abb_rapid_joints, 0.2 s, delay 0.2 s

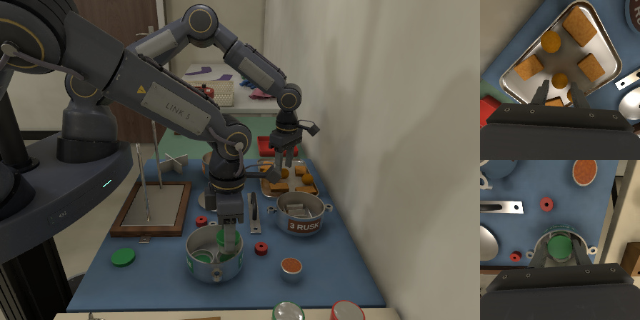R joints -17 62 8 77 -33 54 18, 530 -2 74, 0 0 -100, 44 -90 0, 49. L joints 22 55 3 66 -27 55 -31, 572 394 48, 0 0 -100, -43 -90 0, 43. Torso joints 491. Base. Camera 704 -469 502, -27 85 -45, 95 31 1
T_ROB_R: MoveAbsJ [-16.7,61.5,8.3,77.4,-32.9,53.8,17.9], vmax, fine, tool0;
T_ROB_R: g_MoveTo 48.6;
T_ROB_L: MoveAbsJ [22.2,54.6,3.4,65.9,-26.7,55.4,-31.1], vmax, fine, tool0;
T_ROB_L: g_MoveTo 43.0;
Set_torso [490.9];
Set_base [0.0,0.0,0.0];

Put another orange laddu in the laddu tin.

T_ROB_R: MoveAbsJ [-16.2,64.5,7.2,77.4,-33.8,50.5,18.4], vmax, fine, tool0;
T_ROB_R: g_MoveTo 38.7;
T_ROB_L: MoveAbsJ [22.7,56.6,3.0,65.5,-26.9,53.5,-31.1], vmax, fine, tool0;
Set_base [0.0,-0.1,0.0];
